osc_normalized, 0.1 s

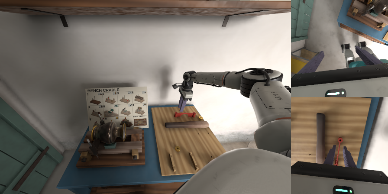R 464 -577 101, 0 0 -100, 84 -55 0, 29. L 300 230 348, 0 0 -100, 0 -100 0, 128. Base. Head -33 35. Camera 144 -48 598, 69 -45 -58, -54 -84 0

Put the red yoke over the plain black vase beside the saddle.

[0.000, 0.000, -0.028, 0.000, 0.000, 0.000, 0.55, 0.000, 0.000, 0.000, 0.000, 0.000, 0.000, -1.00, 0.000, 0.000, 0.000, 0.000, 0.000]
